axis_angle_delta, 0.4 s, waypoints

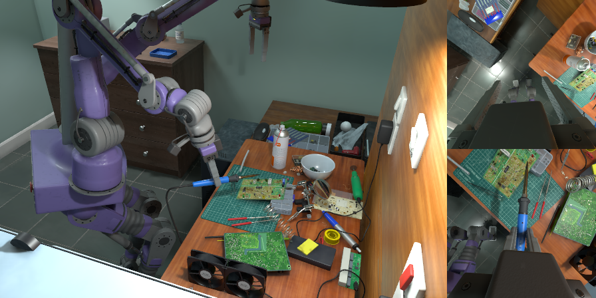R 199 -426 133, 24 -2 -97, -10 -100 0, 18. L 541 -34 328, 0 0 -100, 0 -100 0, 80. Camera -138 -1190 763, 36 76 -54, 91 -42 1

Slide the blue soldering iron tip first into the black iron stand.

right position: 2.1 0.9 2.4; rotation: 0.10 0.34 -0.94 25.6; gripper: 0.0
left position: 0.0 0.0 0.0
